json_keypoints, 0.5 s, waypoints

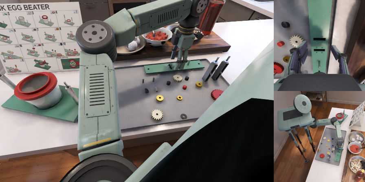R 469 -521 51, 0 0 -100, 86 -51 0, 73. Base. Head -40 50. Camera 215 -49 421, 49 -41 -77, -64 -76 0
{"arm": {"points": [468.8, -521.7, 171.4, 429.3, -497.4, 51.3, 509.2, -545.4, 51.5]}, "base": [0.0, 0.0, 0.000], "head": [-0.700, 0.881]}

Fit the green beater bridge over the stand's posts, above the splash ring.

{"arm": {"points": [468.9, -521.5, 151.5, 429.3, -497.2, 31.4, 509.2, -545.3, 31.6]}, "base": [0.0, -0.1, 0.000]}
